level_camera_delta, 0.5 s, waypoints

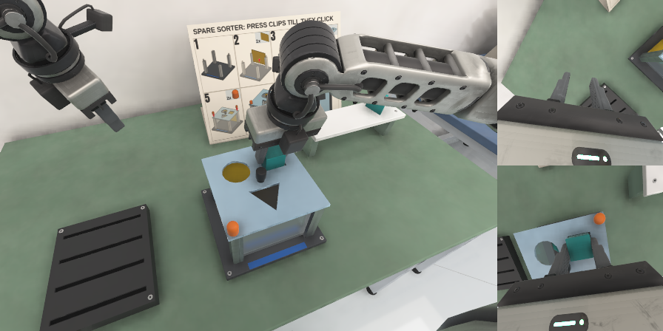R 44 315 315, -10 96 27, 94 0 35, 39. L -254 258 353, -2 94 34, 73 25 -64, 38. Base. Head -14 48. Camera 464, 0 74 67, 100 0 0

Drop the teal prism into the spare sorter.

R500500500500500500512 L500500500 B499500500
